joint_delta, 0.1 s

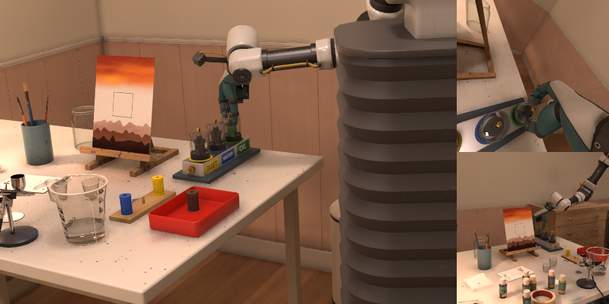R joints 1 29 83 -6 -73 76, 391 -523 837, 1 0 -100, 31 -95 0, 38, tips 12 21 124, 25 74 125, 7 74 126, -10 43 56, -22 41 51. Torso joints 446. Base. Camera 205 1306 1338, 10 -95 -31, -99 -9 -6

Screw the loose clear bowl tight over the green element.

R538477466462439565485t505530491i497483496m499484495r500501500l500500500 B500500500
